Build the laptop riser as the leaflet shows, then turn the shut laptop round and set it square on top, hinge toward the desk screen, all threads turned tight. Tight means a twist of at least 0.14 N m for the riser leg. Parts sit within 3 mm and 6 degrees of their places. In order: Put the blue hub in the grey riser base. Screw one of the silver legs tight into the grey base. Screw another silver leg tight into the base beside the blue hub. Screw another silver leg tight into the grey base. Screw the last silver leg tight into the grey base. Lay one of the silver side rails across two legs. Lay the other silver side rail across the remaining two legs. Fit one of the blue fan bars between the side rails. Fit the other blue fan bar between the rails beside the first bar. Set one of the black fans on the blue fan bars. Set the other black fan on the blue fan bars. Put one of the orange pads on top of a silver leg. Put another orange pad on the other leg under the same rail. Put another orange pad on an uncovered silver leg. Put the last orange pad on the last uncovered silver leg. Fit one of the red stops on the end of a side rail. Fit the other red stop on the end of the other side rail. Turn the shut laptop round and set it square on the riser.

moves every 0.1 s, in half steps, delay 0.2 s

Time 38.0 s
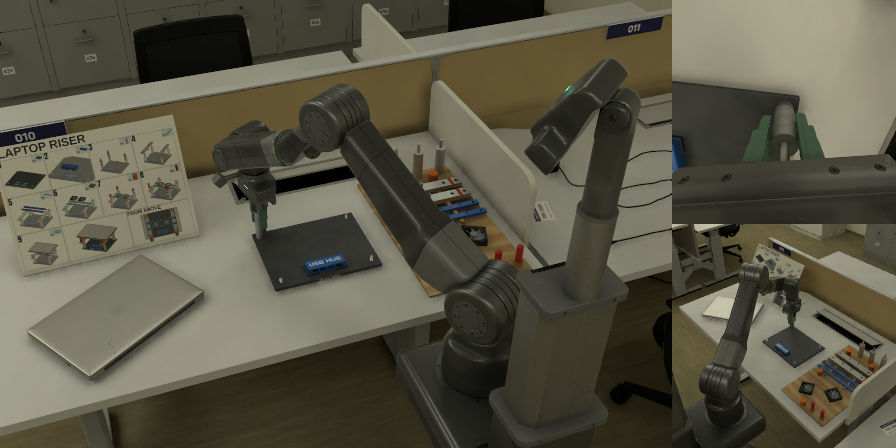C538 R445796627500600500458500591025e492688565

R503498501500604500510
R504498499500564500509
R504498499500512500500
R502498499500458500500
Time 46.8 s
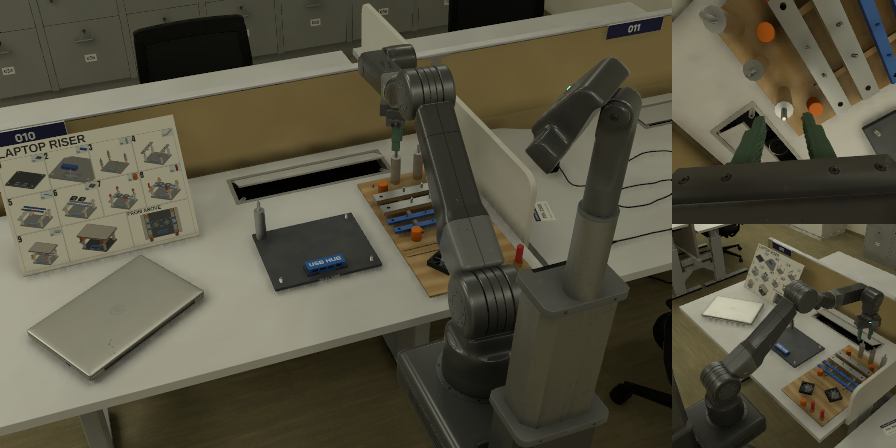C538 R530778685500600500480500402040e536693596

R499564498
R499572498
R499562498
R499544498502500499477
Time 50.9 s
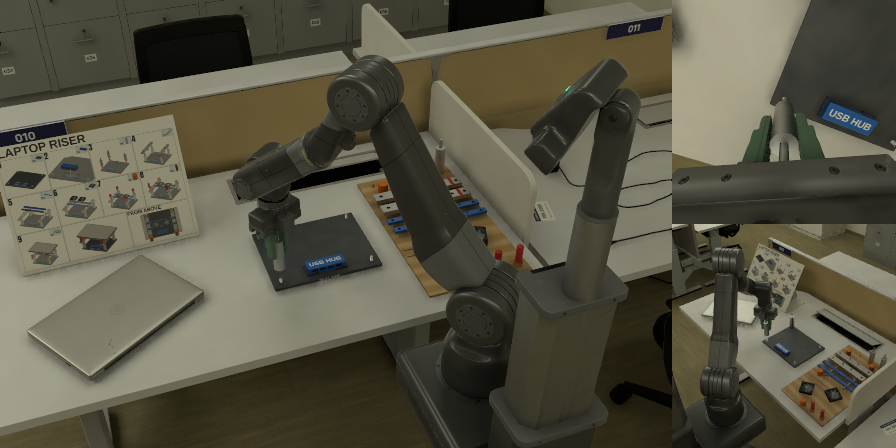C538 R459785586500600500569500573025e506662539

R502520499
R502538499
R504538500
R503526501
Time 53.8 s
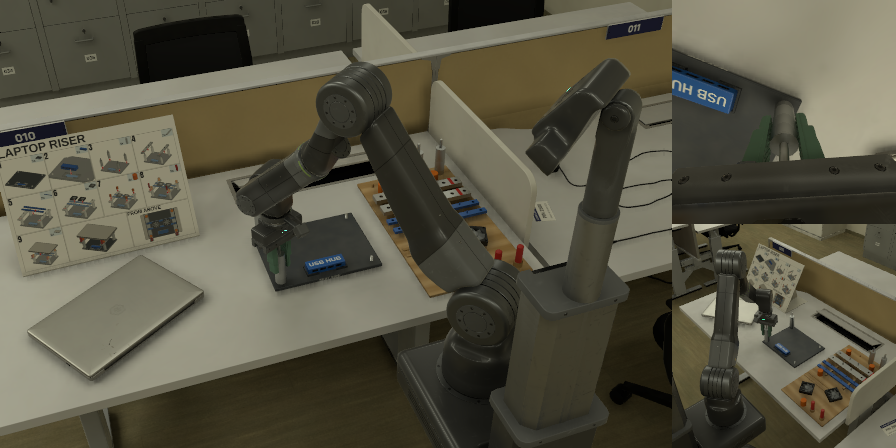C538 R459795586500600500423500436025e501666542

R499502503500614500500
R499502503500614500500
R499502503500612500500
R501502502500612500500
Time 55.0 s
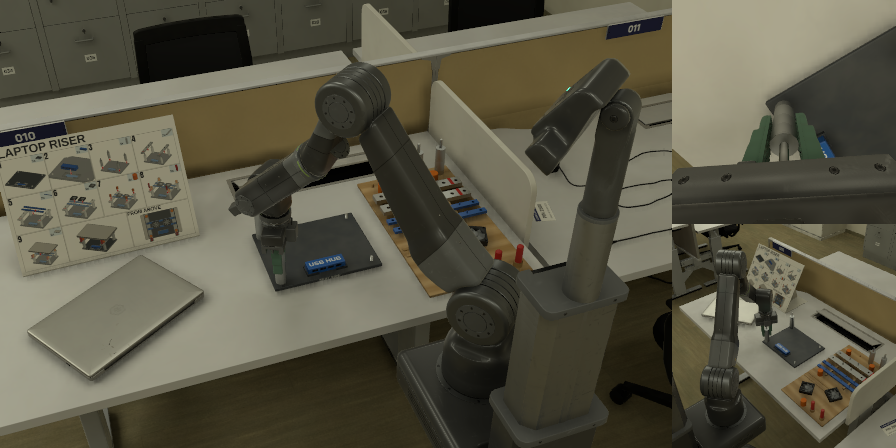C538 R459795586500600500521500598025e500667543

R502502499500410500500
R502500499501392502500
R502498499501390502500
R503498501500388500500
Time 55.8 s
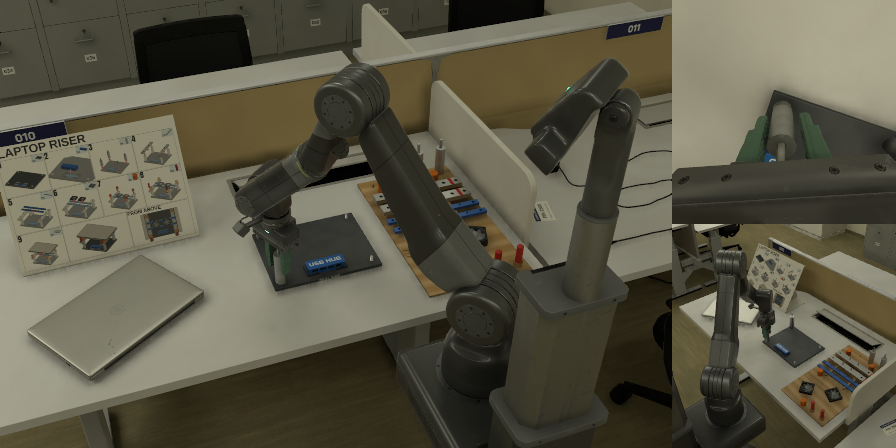C538 R459796586500600500424500565034e500667543

R502498499500388500500
R502498499500388500500
R502498499500388500500
R502498499500390500500
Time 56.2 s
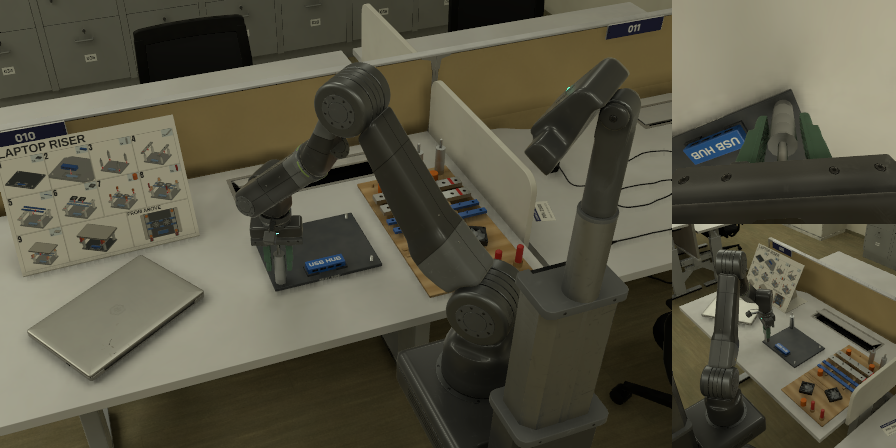C538 R459796586500600500401500488034e500667543

R502498499500390500500
R504498499500388500500
R504498499500388500500
R502498499500388500500
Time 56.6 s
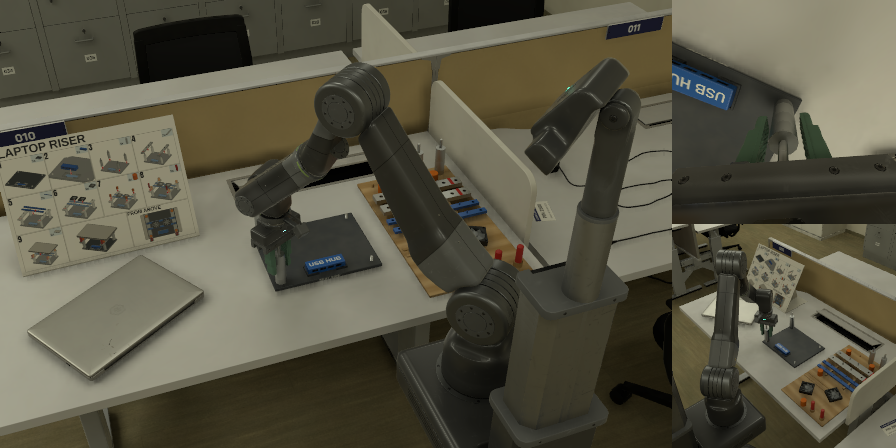C538 R459796586500600500442500419034e500667543

R502500499500388500500
R502500499500388500500
R502498499500388500500
R502498499501388502500
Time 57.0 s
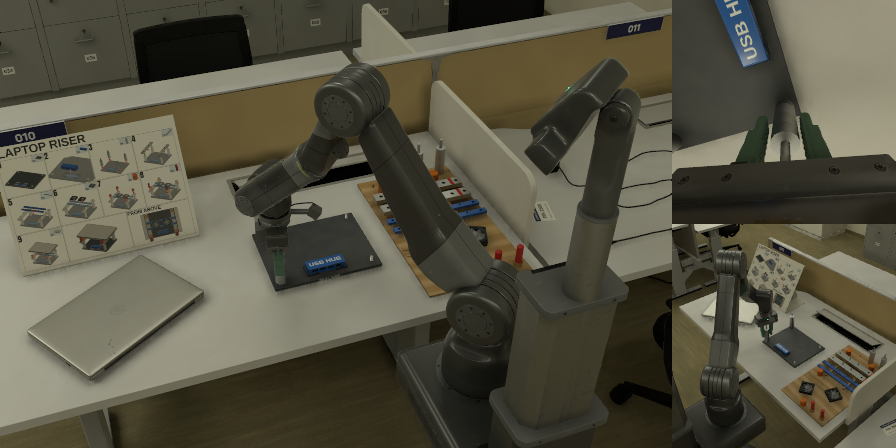C538 R459796586500600500521500402034e500667543

R504498499501388502500
R504498499500390500500
R502498499500390500500
R502498499500388500500
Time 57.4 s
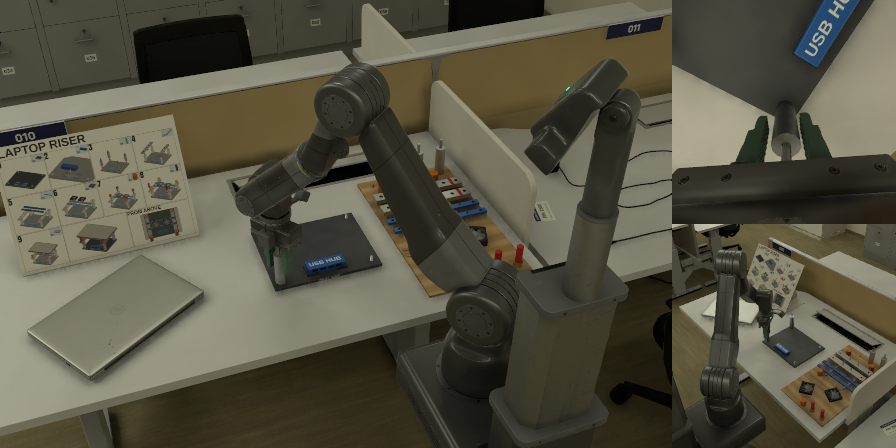C538 R459796586500600500586500450034e500667543

R502498499500388500500
R502498499500388500500
R502498499501396502483
R504498499501432502500
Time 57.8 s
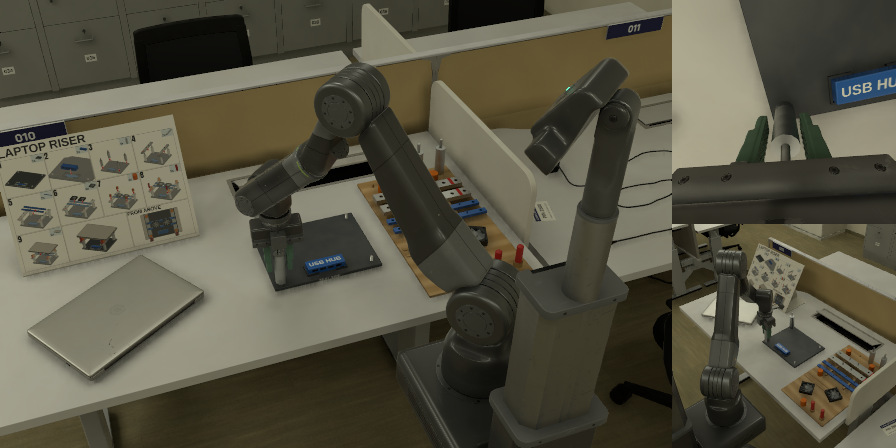C538 R459796586500600500596500529034e500667543

R504498499500470500500
hold
hold
hold
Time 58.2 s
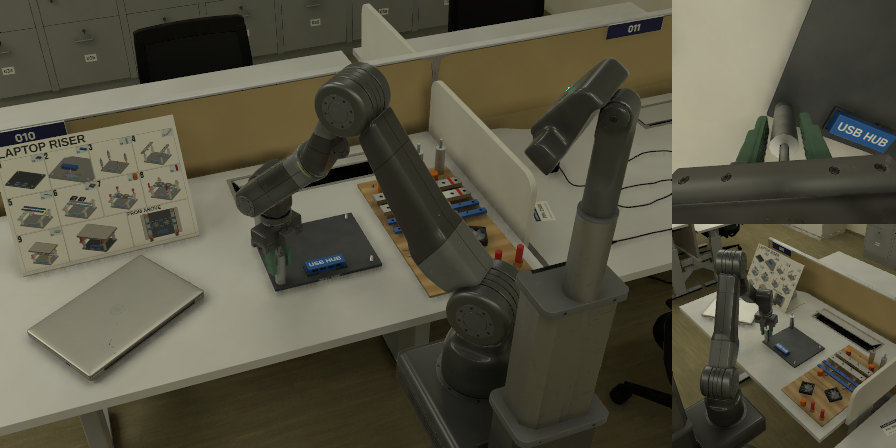C538 R459796586500600500569500572034e500667543

hold
R502498499500546500500
R502498499500592500500
R502498499500612500500
R502498499500612500500
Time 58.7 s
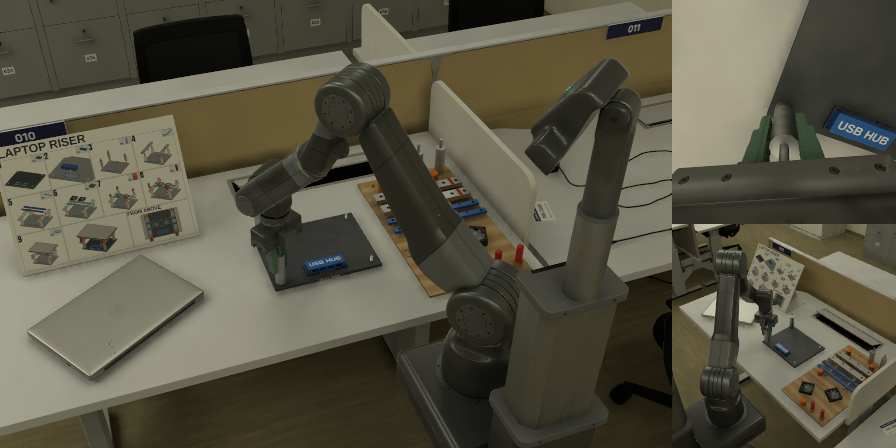C538 R459796586500600500570500571025e500667543

R499498498500612500500
R499498498500612500500
R499498498500612500500
R499498498500614500500
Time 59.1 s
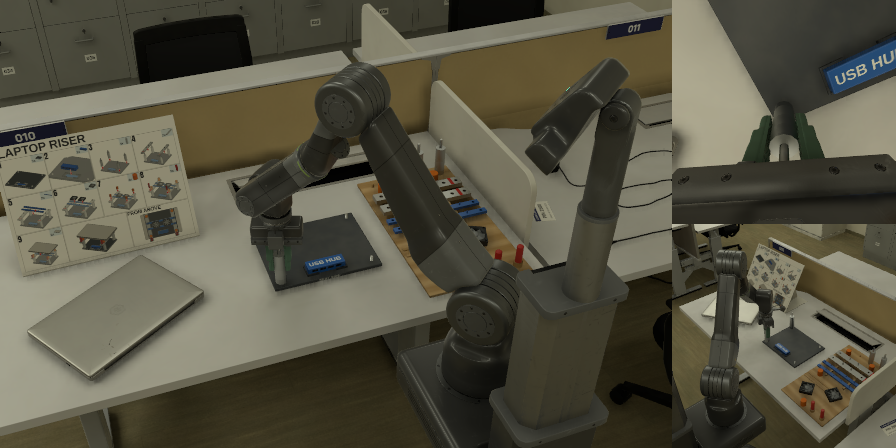C538 R459796586500600500599500487025e500667543

R499498498500614500500
R497498499500612500500
R497498499500612500500
R497498499500612500500
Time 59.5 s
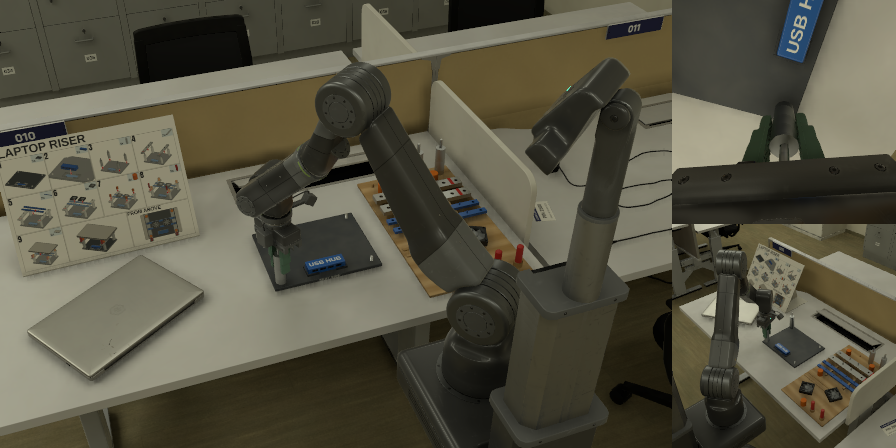C538 R459796586500600500557500418025e500667543

R498498501500612500500
R498498501500612500500
R496498501500614500500
R496498501501614502500
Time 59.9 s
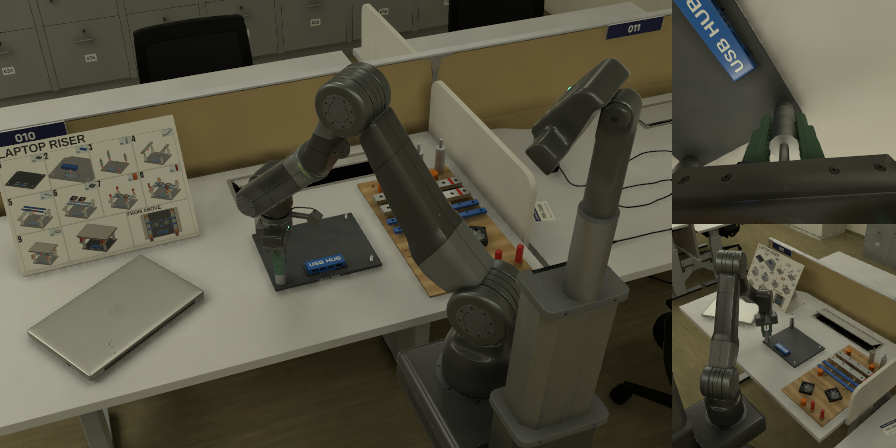C538 R459796586500600500477500403025e500667543

R496498501501612502500
R497498503501612502500
R499498503500612500500
R499498503500612500500
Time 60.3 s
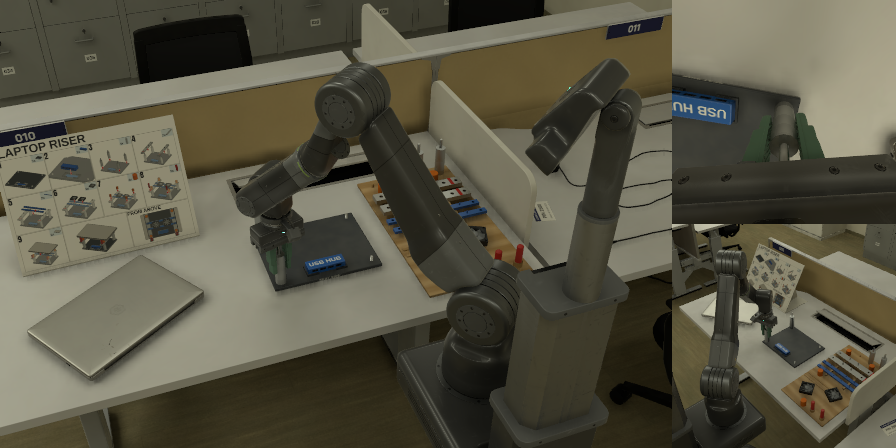C538 R459796586500600500412500452025e500667543

R499498503500612500500
R499498503500612500500
R501498502500614500500
R501498502502614499500
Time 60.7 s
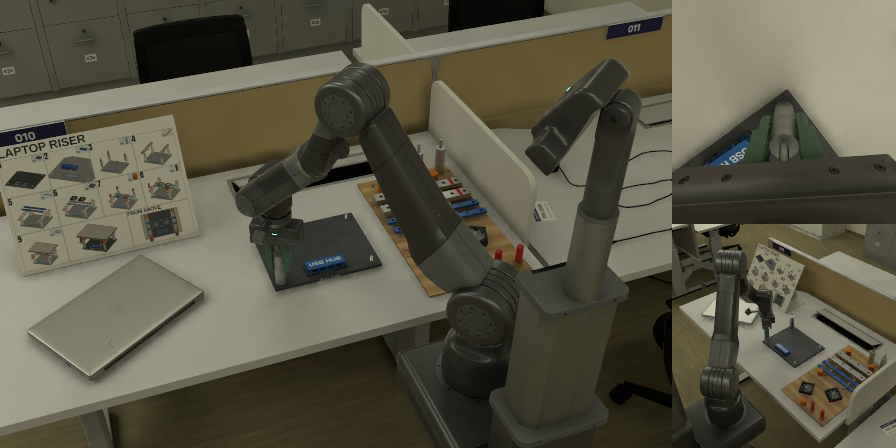C538 R459796586500600500405500532025e500667543

R501498502500612500500
R501498502500612500500
R501498502500612500500
R503498501500604500510
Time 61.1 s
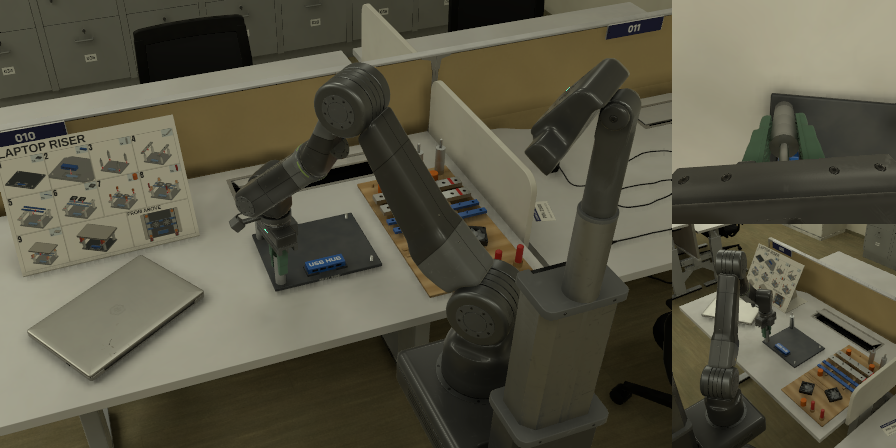C538 R459796586500600500452500588025e500667543

R503498501500564500509
R503498501500512500500
R502498499500454500500
R502500499500410500500
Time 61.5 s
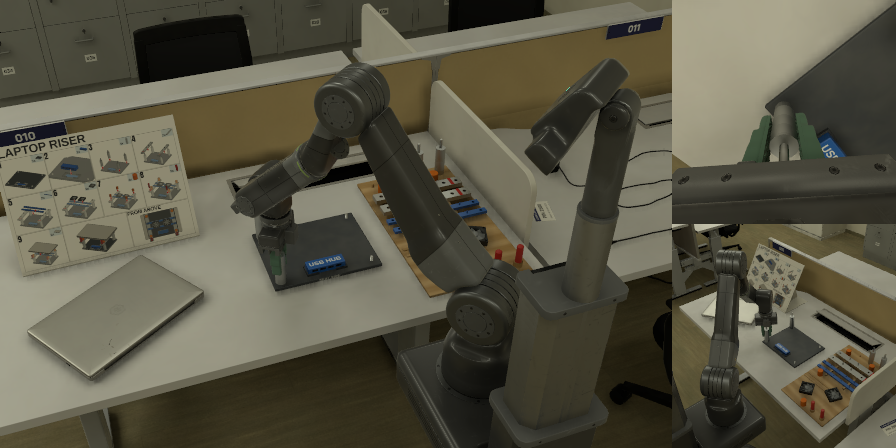C538 R459796586500600500528500596025e500667543

R502500499500392500500
R504498499500390500500
R504498499500388500500
R502498499500388500500
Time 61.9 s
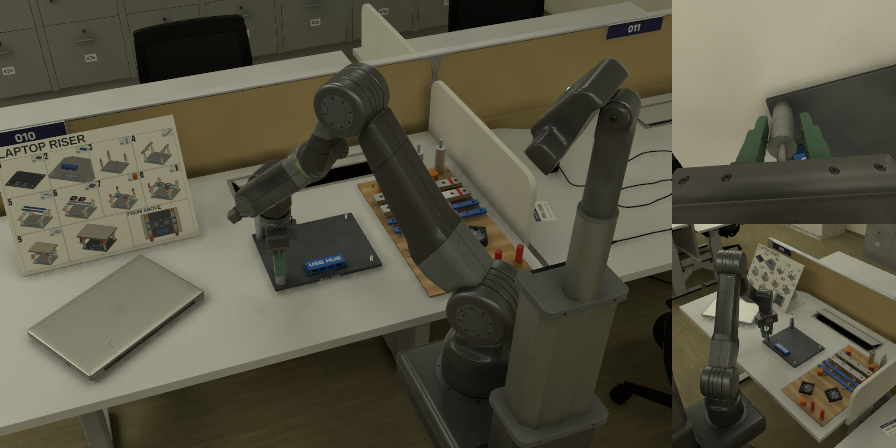C538 R459796586500600500485500599034e500667543

R502498499500388500500
R502498499500388500500
R504498499501388502500
R502498499500390500500
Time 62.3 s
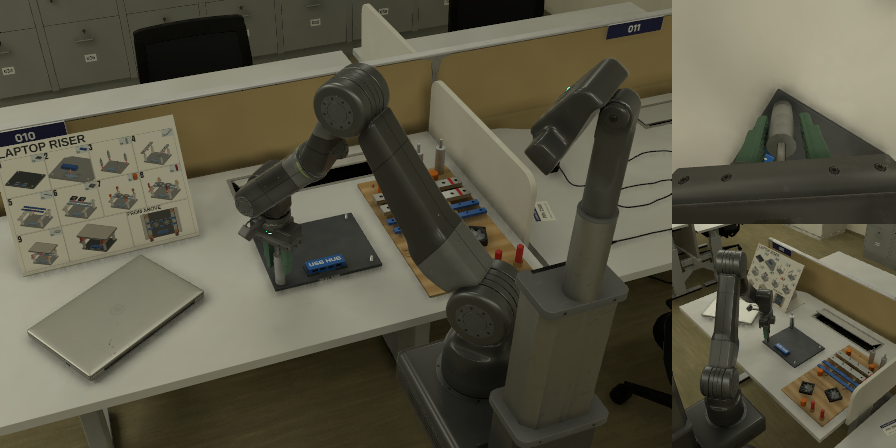C538 R459796586500600500417500556034e500667543

R502498499500390500500
R501498497500388500500
R504498499500388500500
R504498499500388500500
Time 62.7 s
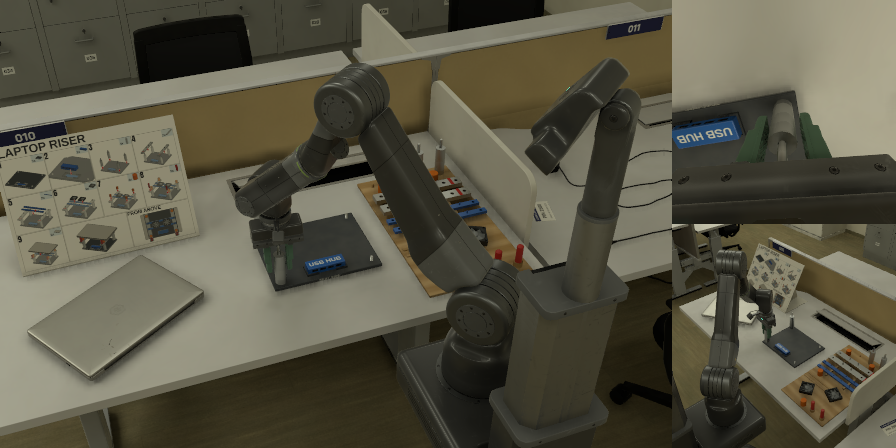C538 R459796586500600500406500467034e500667543

R502498499500388500500
R502498499500390500500
R502498499500390500500
R502498499500388500500
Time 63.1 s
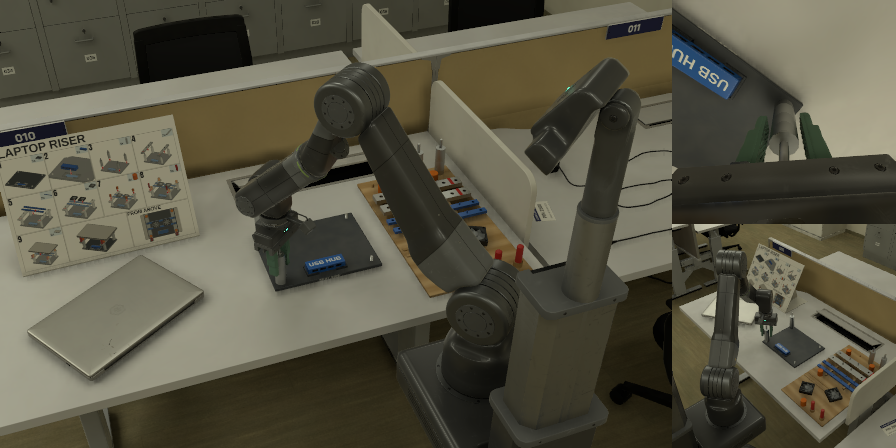C538 R459796586500600500461500408034e500667543

R502498499500388500500
R504498499501388502500
R504498499501388502500
R502498499500388500500
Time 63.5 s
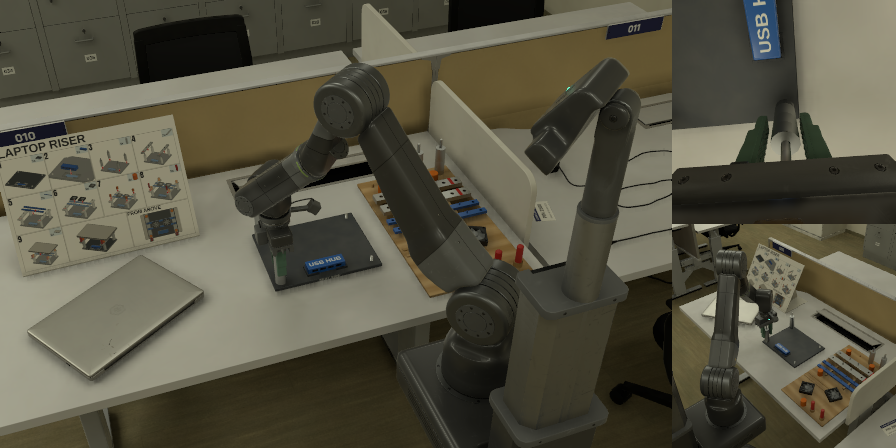C538 R459796586500600500541500409034e500667543

R502500499500390500500
R502500499500390500500
R504498499500388500500
R502498499500388500500
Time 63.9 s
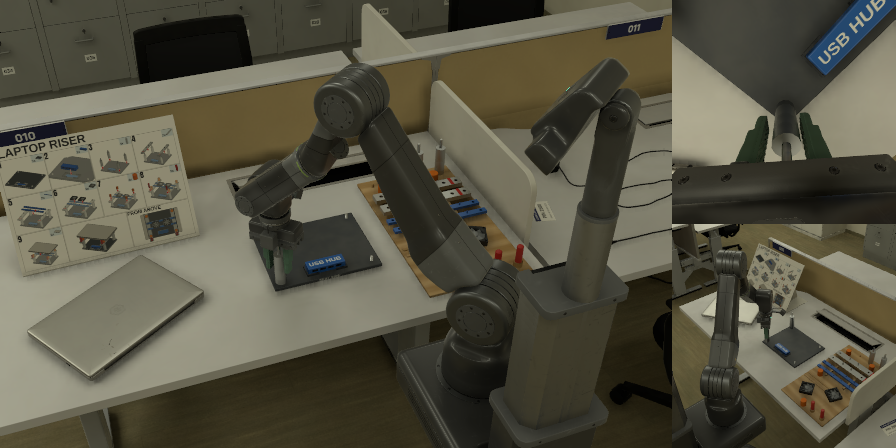C538 R459796586500600500595500468034e500667543

R502498499501388502500
R502498499501396502483
R504498499500432500500
R502498499500470500500
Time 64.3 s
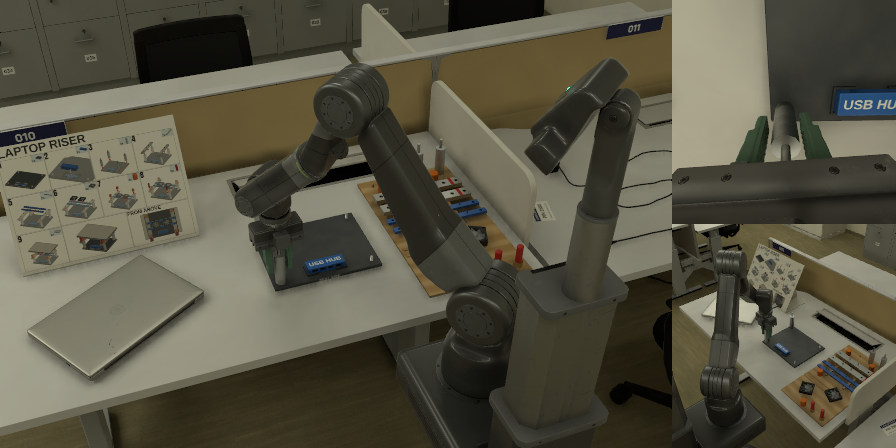C538 R459796586500600500587500549034e500667543

R502498499
hold
hold
hold
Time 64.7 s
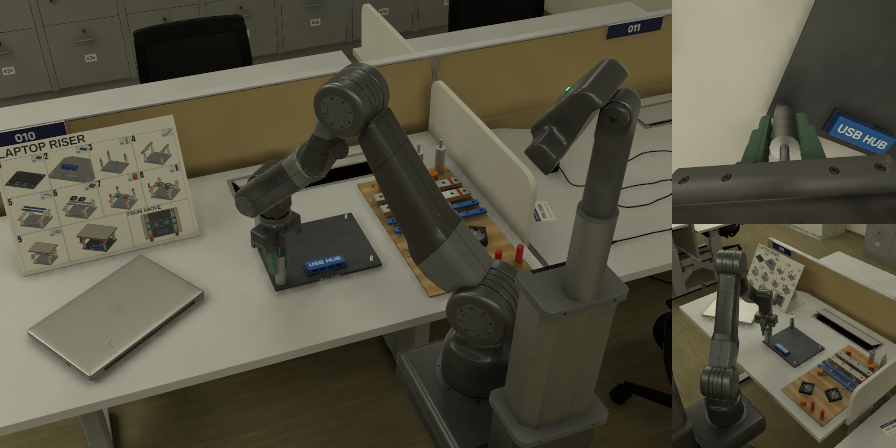C538 R459796586500600500567500574025e500667543

hold
R502498499500546500500
R502498499500594500500
R501498497500612500500
R501498497500612500500
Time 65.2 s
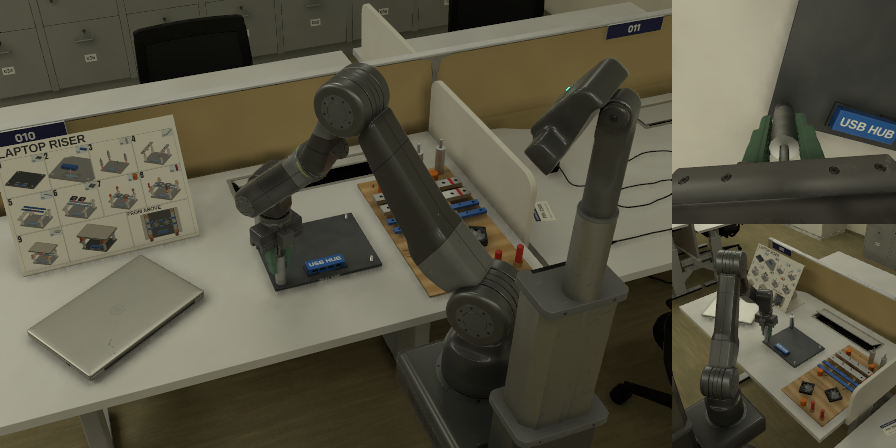C538 R459796586500600500583500556025e500667543

R501498497500612500500
R501498497500612500500
R499498498500612500500
R499498498500612500500
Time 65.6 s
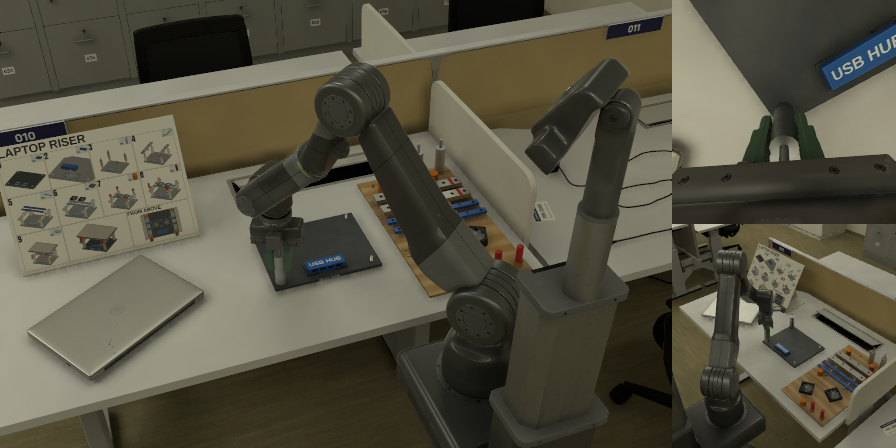C538 R459796586500600500597500477025e500667543

R497498499500614500500
R497498499500614500500
R497498499500612500500
R496498500500612500500
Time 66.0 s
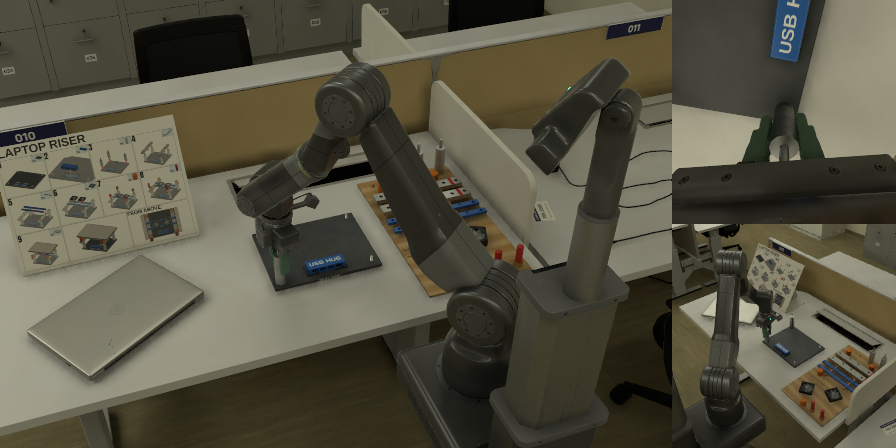C538 R459796586500600500557500418025e500667543

R496498500500612500500
R496498501500612500500
R496498501500612500500
R496498501500614500500
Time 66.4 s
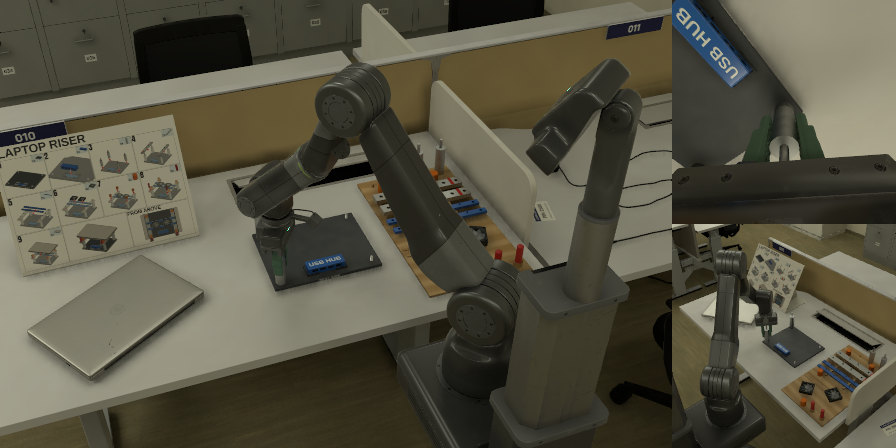C538 R460796586500600500467500406025e500667543

R497498503500614500500
R497498503500612500500
R497498503501612502500
R498498505500612500500
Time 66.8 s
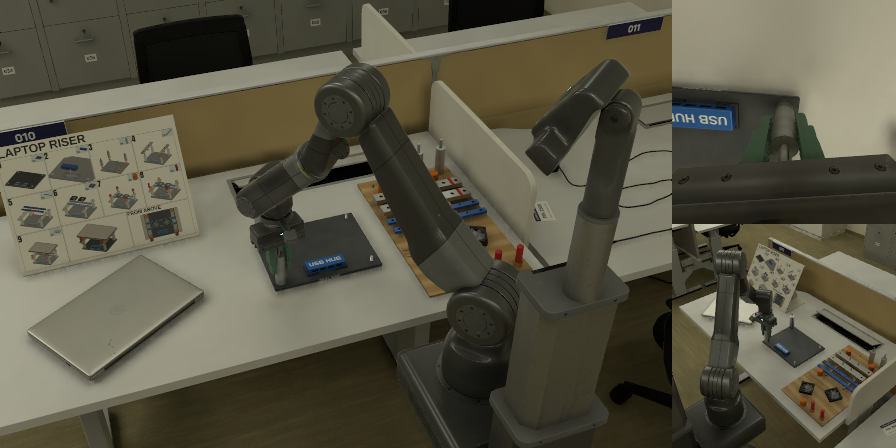C538 R459796585500600500408500461025e500667543

R500498504500612500500
R500498504502612499500
R500498504502612499500
R501498504500614500500
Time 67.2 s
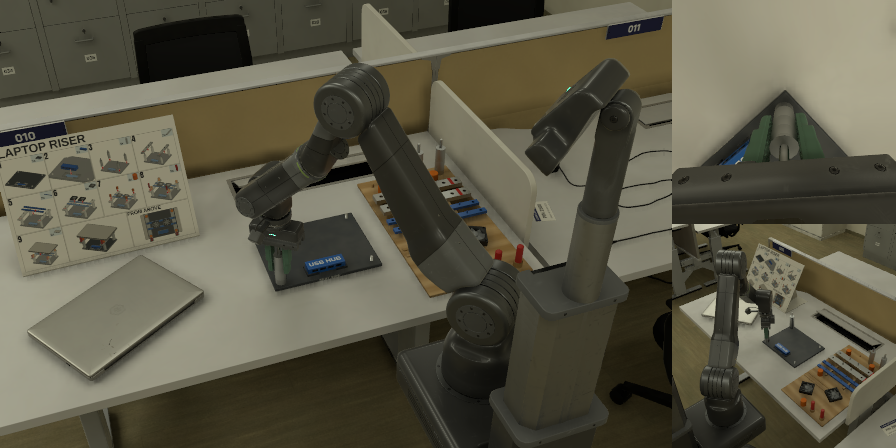C538 R459796585500600500409500542025e500667543

R501498504502614499500
R503498503502612499500
R503498503500612500500
R503498501500604500510
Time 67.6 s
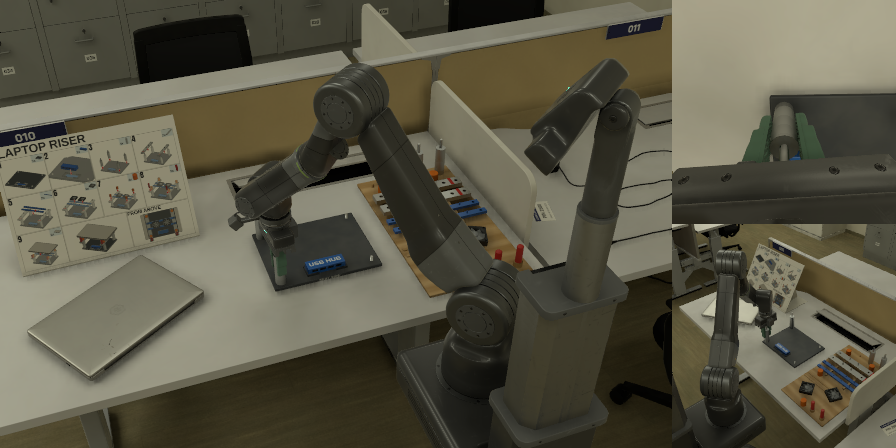C538 R459797586500600500471500596025e500667543

R503498501500564500509
R504498500500512500500
R504498500500458500500
R504498500500420500500
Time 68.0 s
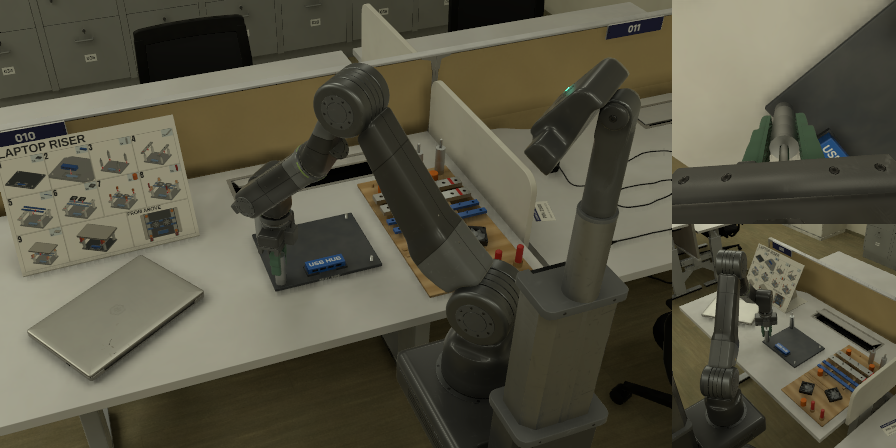C538 R459797586500600500529500596025e500667543

R502498499500402500500
R501498497500400500500
R501498497500400500500
R502498499500400500500
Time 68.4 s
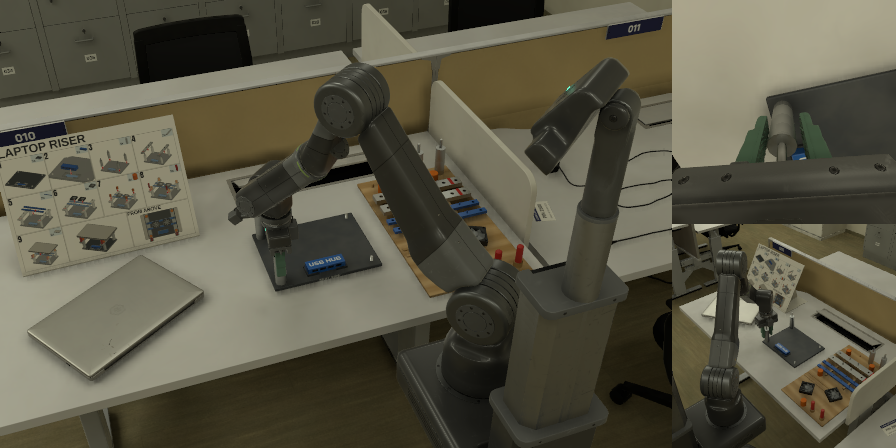C538 R459796586500600500471500596034e500667543

R502498499500400500500
R502498499500400500500
R502498499501398502500
R502498499501398502500
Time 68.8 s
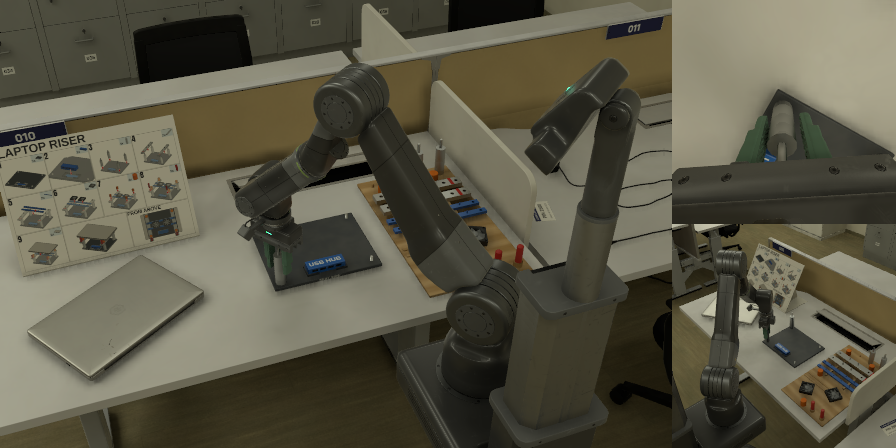C538 R459796586500600500414500551034e500667543

R504498499500400500500
R504500499500400500500
R502500499500400500500
R502498499500406500484
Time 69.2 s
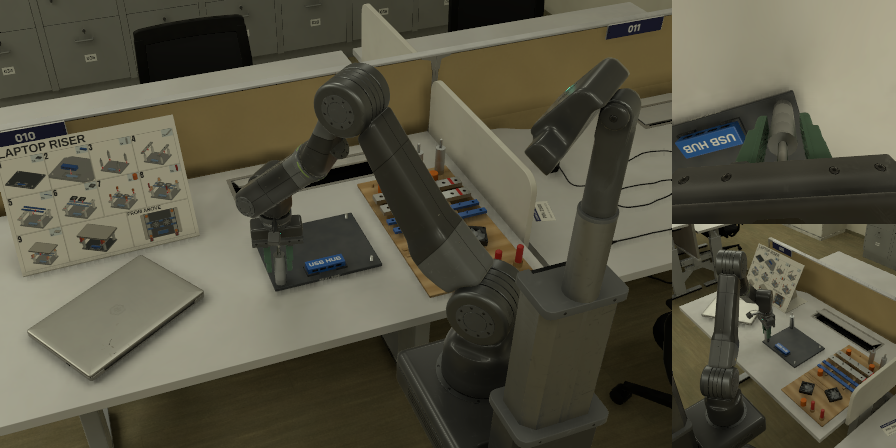C538 R459796586500600500402500479034e500667543

R502498499500438500500
R502498499500474500500
hold
hold
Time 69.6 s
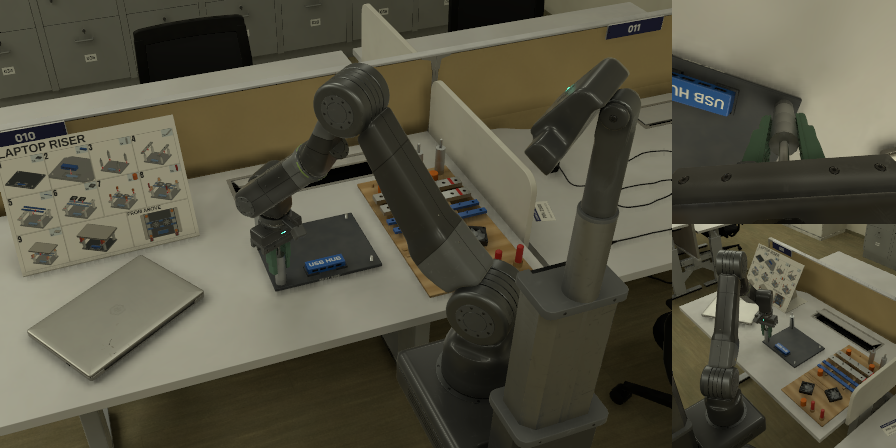C538 R459797586500600500428500430025e500667543

R502498499500500500492
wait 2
R502498499500538500500
R502498499500576500500
R502498499500592500500
R501498497500592500500
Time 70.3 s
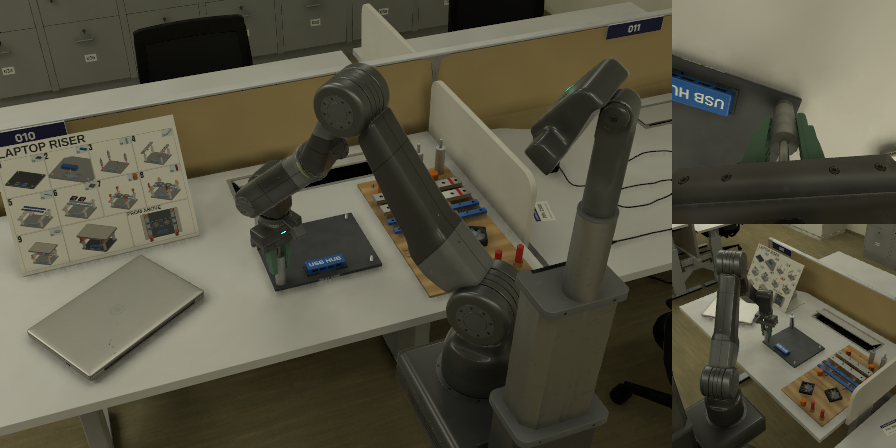C538 R459797586500600500422500437025e500667543

R501498497500592500500
R501498497500592500500
R499498498500592500500
R499498498500590500500
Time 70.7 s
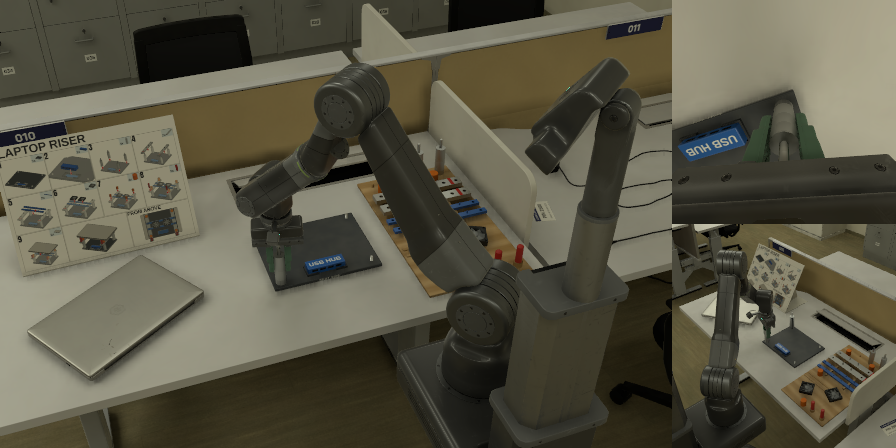C538 R459797586500600500400500500025e500667543

R499498498500584500500
R499498498500574500500
R497498499500562500500
R497498499500554500500
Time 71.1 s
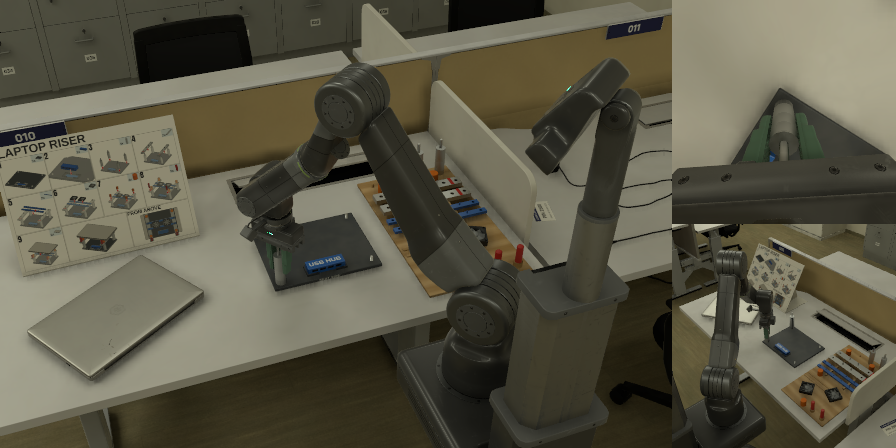C538 R459797586500600500421500561025e500667543

R500498500500542500500
R501498502500530500500
R501498502500518500500
hold
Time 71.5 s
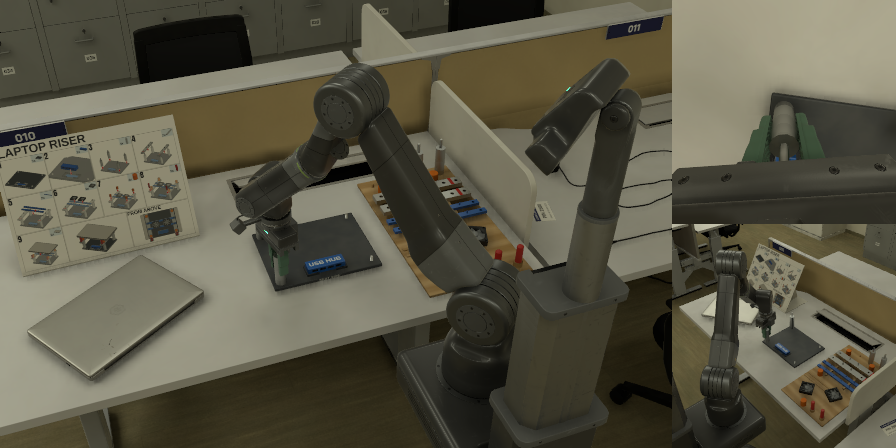C538 R459797586500600500449500586026e500667543

hold
R502498499500500500500
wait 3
R502498499500500500512
hold
R500496500500502500500
hold
hold
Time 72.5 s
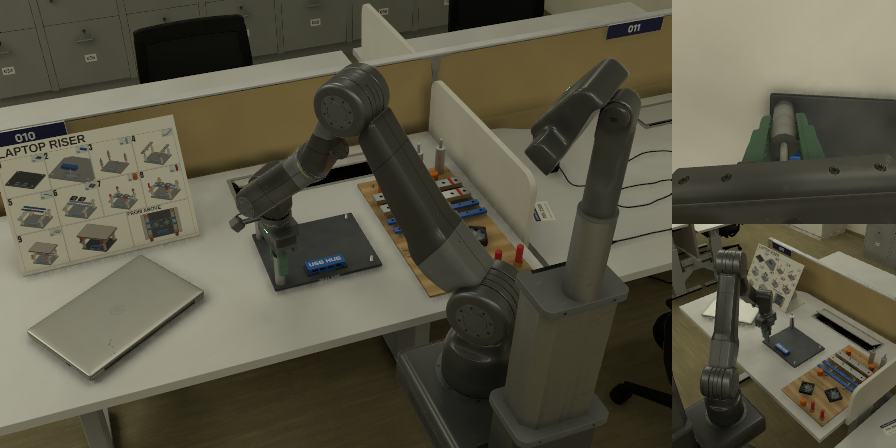C538 R459797586500600500455500589025e500667543

R502498499500502500500
hold
hold
R504470499
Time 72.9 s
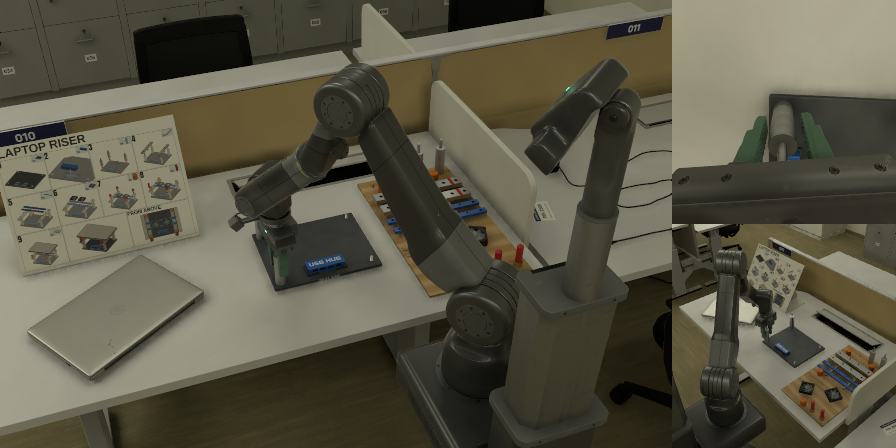C538 R459796586500600500455500589037e500667543

R504438500500498500500
R504404500500490500500
R510392509500476500500
R534416538500448500500
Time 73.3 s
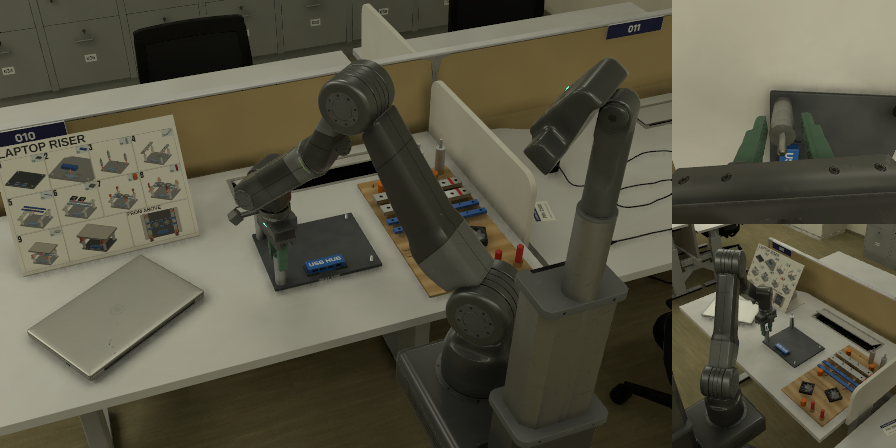C538 R459790586500600500455500589037e503664541

R562456570500424500500
R577484592500416500500
R582494599500414500503
R584500598500414500500
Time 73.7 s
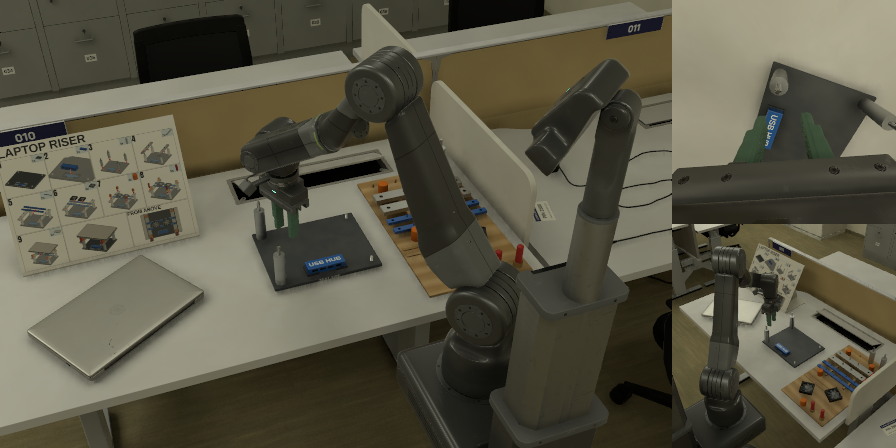C538 R466773594500600500427500568037e514657540

R584500598502416499500
R586500597502416499500
R586498597502414499500
R584498598502414499500
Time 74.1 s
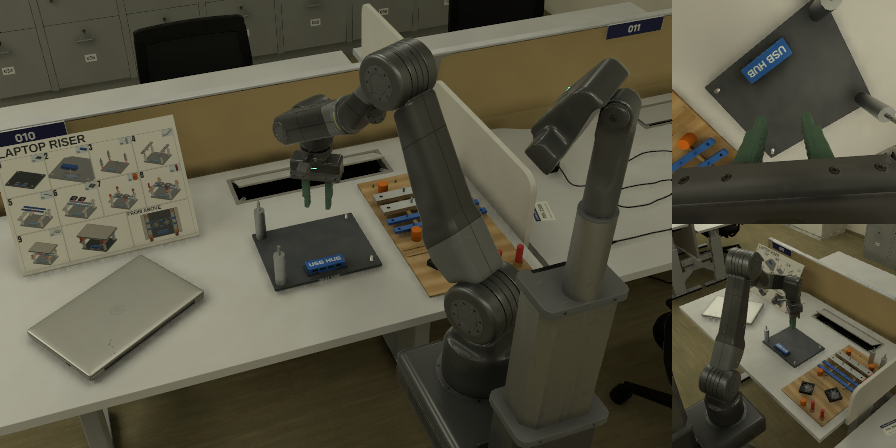C538 R483773616499600500401499512037e520659551

R583498596502416499500
R583498596502416499500
R583500596502416499500
R579500591501420497503
